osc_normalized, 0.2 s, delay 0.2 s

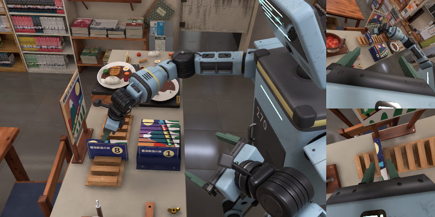R 665 -197 152, 43 -5 -90, -12 -99 0, 33. L 360 215 478, 45 -79 -42, -68 -60 41, 110. Base. Camera 506 628 977, -7 -76 -64, -100 8 2

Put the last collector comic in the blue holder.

[0.002, 0.000, -0.086, 0.000, 0.000, 0.000, 0.39, 0.000, 0.000, 0.000, 0.000, 0.000, 0.000, -1.00, 0.000, 0.000, 0.000]
